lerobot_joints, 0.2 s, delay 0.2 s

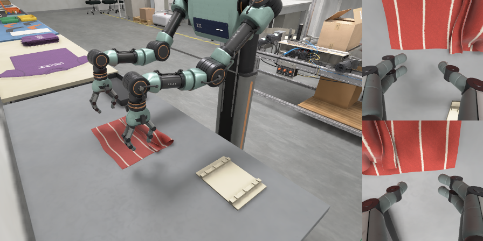R joints 39 -8 62 -7 -98 4, 625 -173 89, 5 0 -100, 100 -1 5, 52, tips 0 -35 146, 12 34 147, -12 34 147. L joints 39 -8 61 -7 -97 4, 625 169 88, 5 0 -100, -100 0 -5, 53, tips 0 35 146, 12 -34 147, -12 -34 146. Torso joints 777. Base. Camera 913 808 620, -51 -67 -54, -79 61 -1
{"right_j1.pos": 38.8, "right_j2.pos": -7.6, "right_j3.pos": 61.8, "right_j4.pos": -6.6, "right_j5.pos": -97.7, "right_j6.pos": 4.1, "right_grip.pos": 41, "right_thumb_x.pos": 0.0, "right_thumb_y.pos": -35.0, "right_thumb_z.pos": 145.7, "right_index_x.pos": 11.5, "right_index_y.pos": 33.7, "right_index_z.pos": 146.7, "right_middle_x.pos": -11.5, "right_middle_y.pos": 34.4, "right_middle_z.pos": 146.7, "left_j1.pos": 39.0, "left_j2.pos": -7.9, "left_j3.pos": 61.2, "left_j4.pos": -6.6, "left_j5.pos": -97.5, "left_j6.pos": 3.7, "left_grip.pos": 42, "left_thumb_x.pos": 0.0, "left_thumb_y.pos": 35.4, "left_thumb_z.pos": 145.7, "left_index_x.pos": 11.5, "left_index_y.pos": -34.1, "left_index_z.pos": 146.6, "left_middle_x.pos": -11.5, "left_middle_y.pos": -34.3, "left_middle_z.pos": 146.1, "t1.pos": 776.5, "forward.pos": 0.0, "left.pos": 0.0, "turn_left.pos": 0.0}

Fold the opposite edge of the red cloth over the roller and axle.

{"right_j1.pos": 38.2, "right_j2.pos": -7.7, "right_j3.pos": 63.1, "right_j4.pos": -6.6, "right_j5.pos": -98.2, "right_j6.pos": 4.0, "right_grip.pos": 41, "right_thumb_x.pos": 0.0, "right_thumb_y.pos": -35.4, "right_thumb_z.pos": 146.1, "right_index_x.pos": 11.5, "right_index_y.pos": 33.8, "right_index_z.pos": 146.6, "right_middle_x.pos": -11.5, "right_middle_y.pos": 35.0, "right_middle_z.pos": 146.6, "left_j1.pos": 38.4, "left_j2.pos": -8.1, "left_j3.pos": 62.5, "left_j4.pos": -6.8, "left_j5.pos": -98.0, "left_j6.pos": 3.6, "left_grip.pos": 42, "left_thumb_x.pos": 0.0, "left_thumb_y.pos": 35.2, "left_thumb_z.pos": 145.6, "left_index_x.pos": 11.5, "left_index_y.pos": -34.9, "left_index_z.pos": 146.0, "left_middle_x.pos": -11.5, "left_middle_y.pos": -34.6, "left_middle_z.pos": 146.1, "t1.pos": 776.5, "forward.pos": 58.7, "left.pos": -1.0, "turn_left.pos": 0.0}
